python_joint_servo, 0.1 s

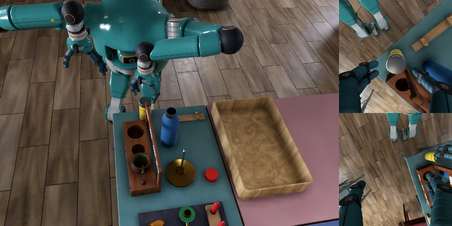R joints 136 63 -62 117 122 -103 1, 369 -93 292, 0 0 -100, 0 100 0, 126, tips 0 -75 146, 12 74 147, -12 74 147. L joints 145 73 -100 140 -71 71 157, 335 132 146, 1 -1 -100, 43 90 0, 72, tips 0 45 145, 12 -45 146, -12 -44 146. Torso joints 351. Base. Camera 1151 300 1069, -63 -4 -78, -15 99 6
right.servo_j([2.366, 1.094, -1.090, 2.048, 2.133, -1.791, 0.024])
right.gripper.move(0.126)
right.move_thumb(0.000, -0.075, 0.146)
right.move_index(0.012, 0.074, 0.147)
right.move_middle(-0.012, 0.074, 0.147)
left.servo_j([2.538, 1.265, -1.738, 2.450, -1.242, 1.242, 2.732])
left.gripper.move(0.072)
left.move_thumb(0.000, 0.045, 0.145)
left.move_index(0.012, -0.045, 0.146)
left.move_middle(-0.012, -0.044, 0.146)
torso.move(0.351)
base.move(0.000, 0.000, 0.000)

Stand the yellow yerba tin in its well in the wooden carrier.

left.servo_j([2.492, 1.252, -1.762, 2.466, -1.316, 1.211, 2.760])
left.gripper.move(0.065)
left.move_thumb(0.000, 0.040, 0.145)
left.move_index(0.012, -0.040, 0.146)
left.move_middle(-0.012, -0.040, 0.146)
